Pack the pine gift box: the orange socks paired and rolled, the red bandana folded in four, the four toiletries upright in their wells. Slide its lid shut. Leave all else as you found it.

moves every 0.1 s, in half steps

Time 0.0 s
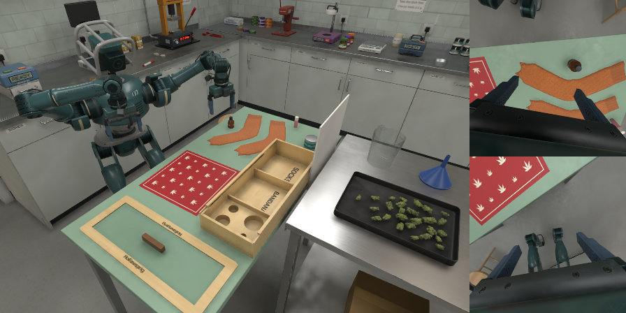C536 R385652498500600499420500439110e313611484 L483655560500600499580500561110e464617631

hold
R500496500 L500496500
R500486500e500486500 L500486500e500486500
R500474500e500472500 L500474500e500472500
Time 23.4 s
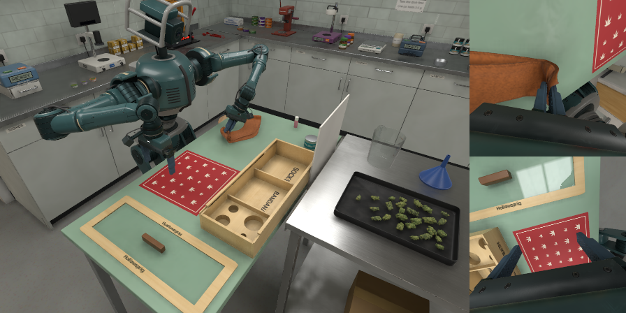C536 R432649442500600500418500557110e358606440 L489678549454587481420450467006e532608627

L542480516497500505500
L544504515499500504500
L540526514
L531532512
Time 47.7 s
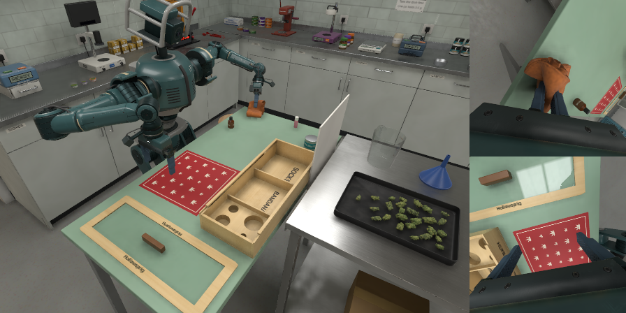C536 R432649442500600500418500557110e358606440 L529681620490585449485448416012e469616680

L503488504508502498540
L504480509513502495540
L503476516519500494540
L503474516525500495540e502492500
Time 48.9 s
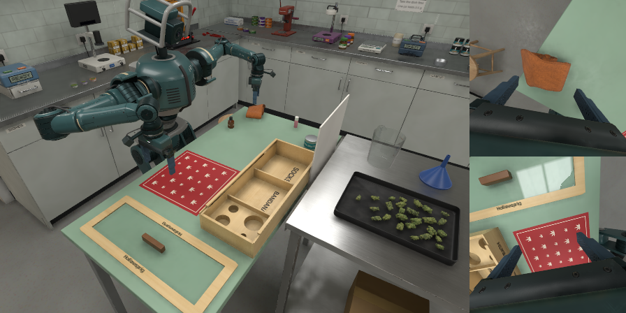C536 R432649442500600500418500557110e359606440 L529666616500600496482496402110e482611677

hold
L500500500502500500500
hold
hold
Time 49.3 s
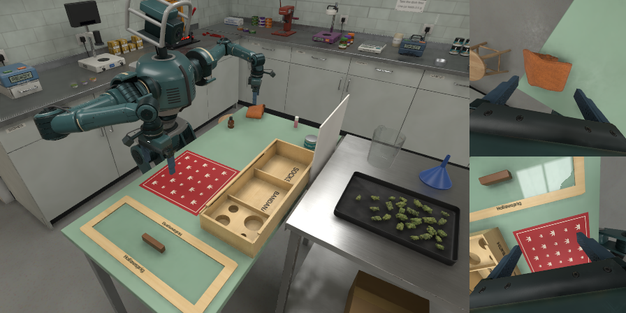C536 R432649442500600500418500557110e359606440 L529666616501600500481500402110e484611676

L500516508489500504500
L499532516477500507500
L498546519471500508500e450506516
L497556517471500506500
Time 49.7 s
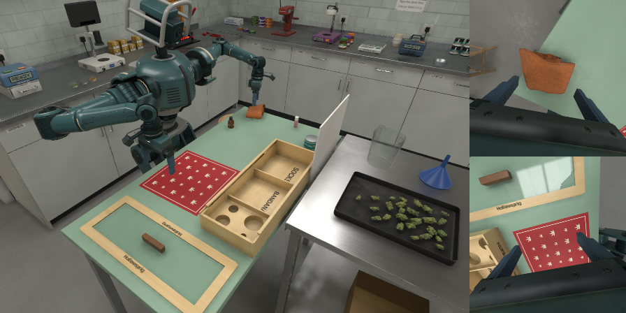C536 R432649442500600500418500557110e358606440 L528673619496599483481483403110e477611678

L500558508478498504500
L498552500488498502500
L497538484500500500500
L495526475512500498500
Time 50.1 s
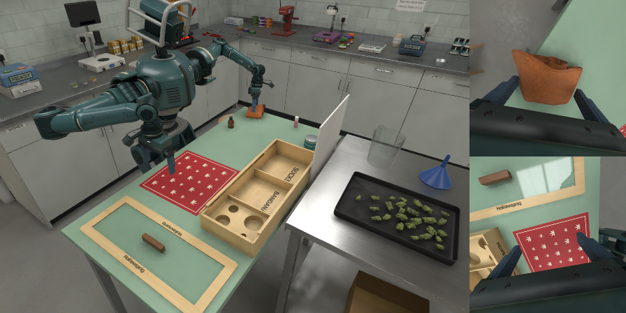C536 R432649442500600500418500557110e358605440 L528684618495597478482477404110e475611679

L494522473520500496500
L496522478523500493500
L497522486525500493500
L496520491524500495500
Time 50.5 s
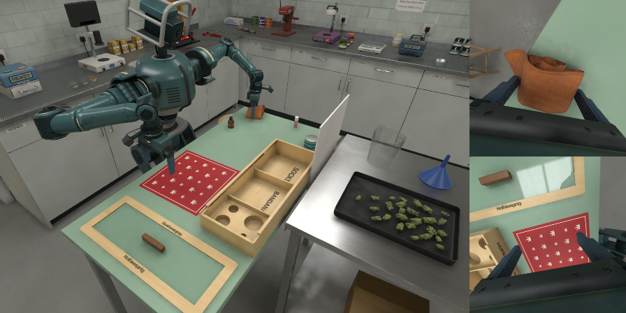C536 R432649442500600500418500557110e358605440 L527688614500600496482496402110e486611676

L497514495514502497500
L499510496
hold
hold
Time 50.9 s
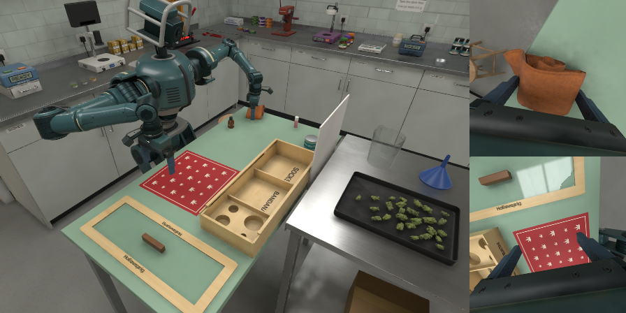C536 R432649442500600500418500557110e358605440 L527688613501600501481502402110e490612674

L500506498496500503490
L500506498496500503490
L500506498496500503490
L498506498496500503490
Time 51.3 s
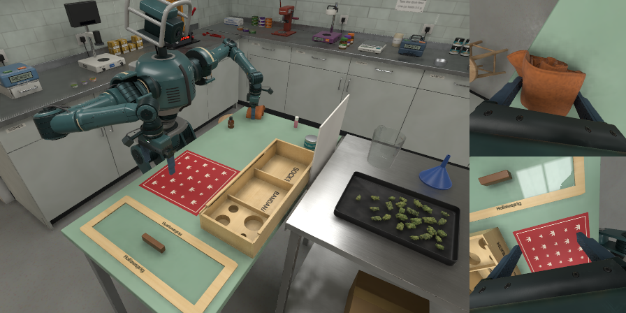C536 R432649442500600500418500557110e358605440 L527688613501600502482502402092e490612674

L498506498496500501490
L498506498496500501490
L498506498496500503490
L500506498496500503490
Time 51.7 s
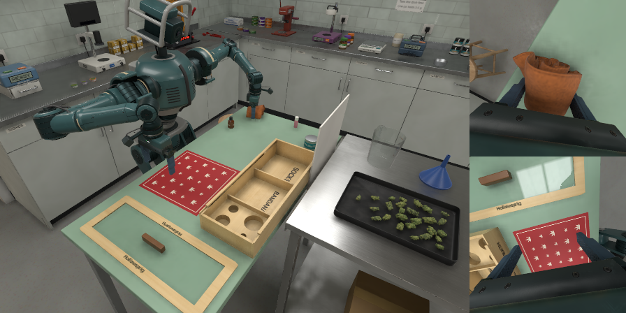C536 R432649442500600500418500557110e358605440 L527688613501600502482502402073e490612674

L500506498496500503490
L500506498496502503490
L498506500496502503490
L498506500496500503490
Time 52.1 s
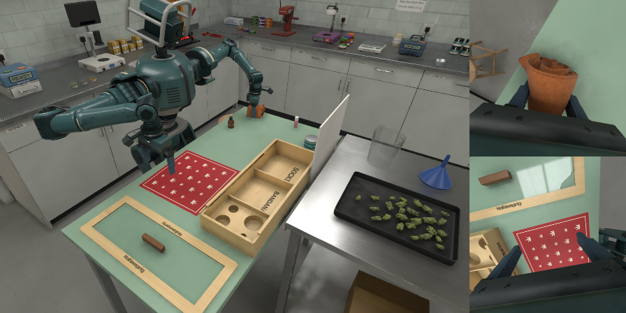C536 R432649442500600500418500557110e358605440 L527688613501600501481501402054e490612674

L498508498496500503490
L498508498498500502490
L498508500498500502490
L498508500496500503490
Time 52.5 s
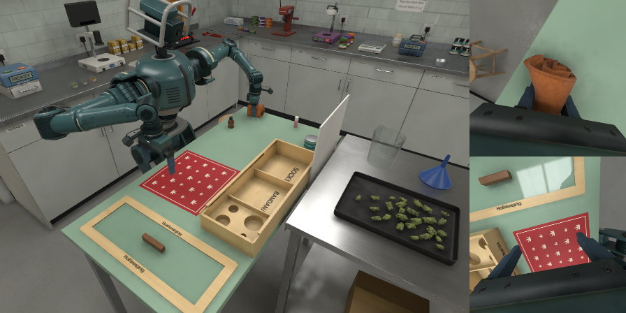C536 R432649442500600500418500557110e358605440 L527688613501600501481501402036e490612674

L498508498496500503490
L498508498498500502490
L498508498498500502490
L498508500498500502490
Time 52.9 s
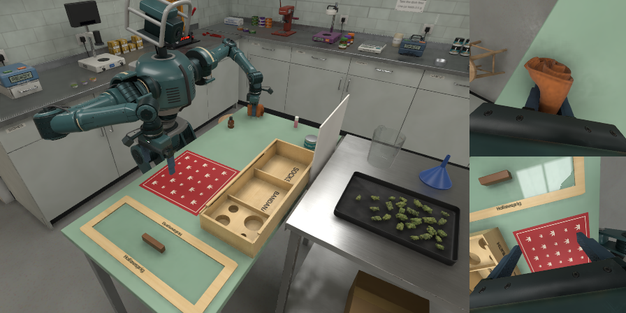C536 R432649442500600500418500557110e358605440 L527688613501600501481501402023e490612674

L498508500498500502490
L498506500498500502490
L498506500498500502490
L498506500498500502490
L498504500498500502490
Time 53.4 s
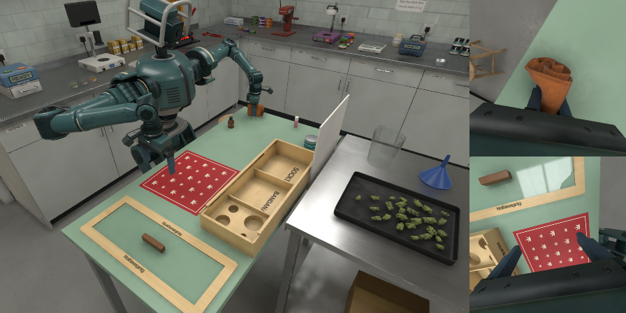C536 R432649442500600500418500557110e358605440 L527688613500600500481500402020e490612674

L498500502
L500496502
L500490500
L500484500e496506501
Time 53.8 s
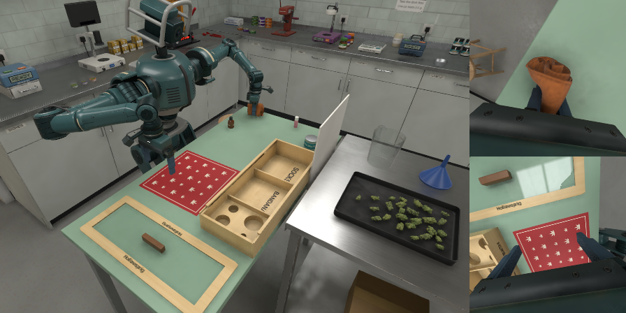C536 R432649442500600500418500557110e358605440 L527687613499600500481500402020e489611674

L500474500e492506502
L500464502e489504504
L500446502
L500430500
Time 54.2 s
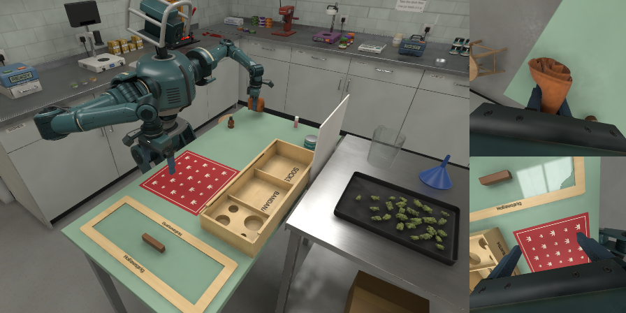C536 R432649442500600500418500557110e358606440 L527677613500600500482500402020e486612675

L500424500
L502422498
L503422493
L503424487
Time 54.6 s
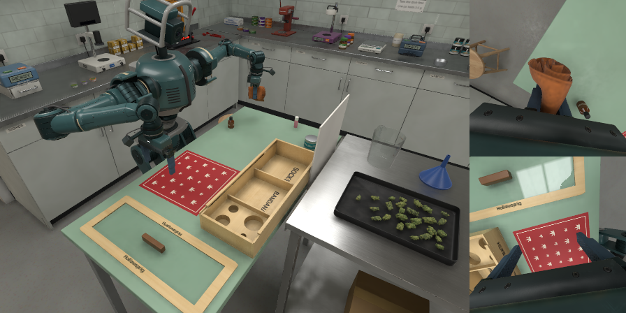C536 R432649442500600500418500557110e358606440 L527660612500600500481500402020e486613675

L505428476
L508436470502500500500
L508452472
L506468478
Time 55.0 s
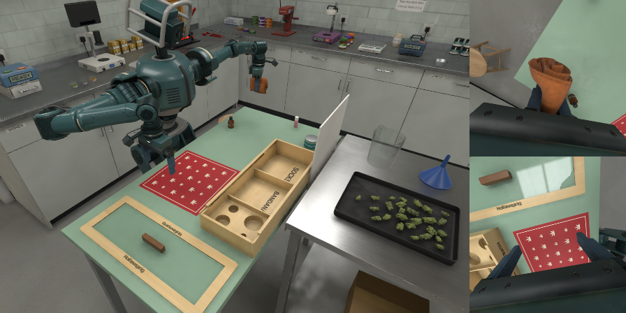C536 R432649442500600500418500557110e358606440 L529647607500600500481500402020e495613671

L502484489
hold
hold
hold
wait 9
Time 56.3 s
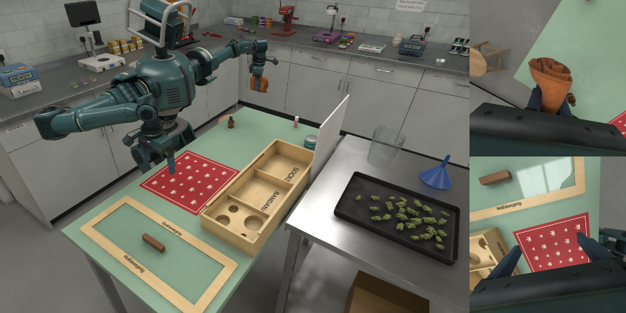C536 R432649442500600500418500557110e358606440 L529646606500600500481500402020e497613670

L504500481500502500500
L508500458500504498500
L515500432500508498500
L518500410497510496500
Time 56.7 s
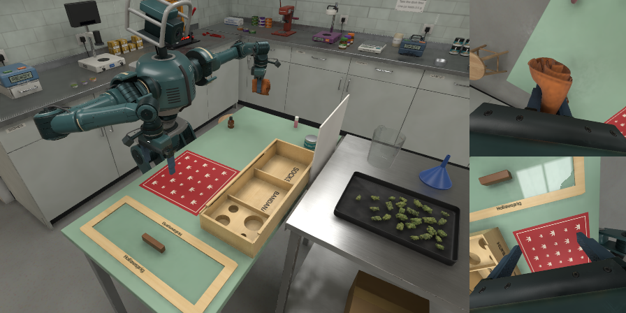C536 R432649442500600500418500557110e358606440 L531646595501600500477500403020e506613665

L520502398497510496500
Re500502500 L521502396497510496500e574494415
L521500394497512496500
L521498392497512495500
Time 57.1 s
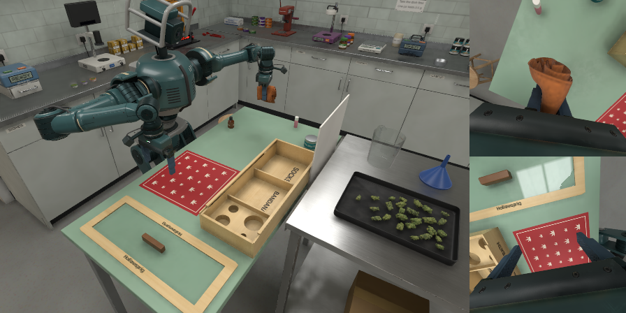C536 R432649442500600500418500557110e359606440 L536646572503600498470500405020e523612647

L521500392497512496500
L521500394497512496500
L521502394497512495500
L521500394497512495500
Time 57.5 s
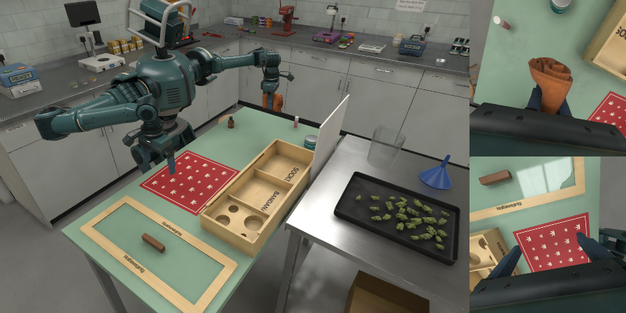C536 R432649442500600500418500557110e359606440 L541646548506600497462499407020e533612625

L523500393497512496500
L523500393497514496500
L523500393497514495500
L523500393497512495500
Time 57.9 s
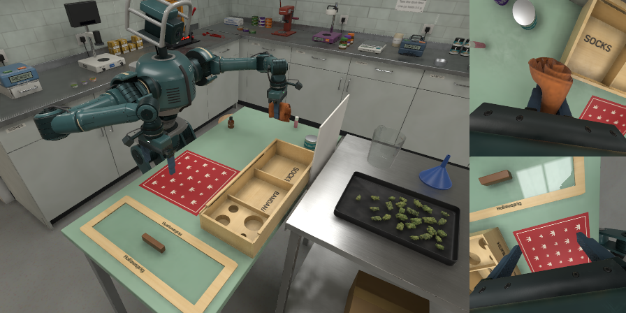C536 R432649442500600500418500557110e359606440 L547646525508600495454500411020e536611603

L523500393497512495500
L523500391497512495500
L523498391497514495500
L521502396497514495500
